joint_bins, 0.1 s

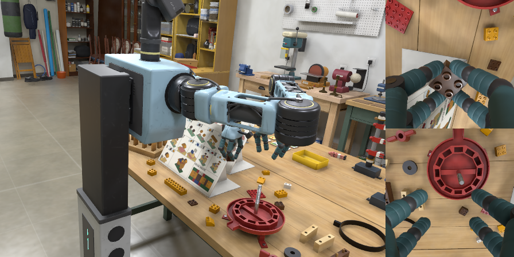R joints 98 81 -91 131 95 -94 -39, 359 -287 1102, 0 0 -100, 0 100 0, 47, tips 19 -31 131, 19 31 131, -19 31 131, -19 -31 131. L joints 82 7 -96 90 81 -82 94, 407 -58 983, 1 0 -100, -99 -17 -1, 5, tips 20 7 130, 19 -14 131, -19 -11 130, -19 10 130. Torso joints 803. Base. Camera -461 -901 1501, 58 74 -33, 80 -60 7

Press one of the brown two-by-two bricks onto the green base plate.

128 128 128 128 128 128 128 108 128 128 128 128 128 128 128 128 128 128 128 128 131 149 128 147 129 128 117 0 128 128 128 128 128 128 128 128 128 128 128 128 128 128 128 128
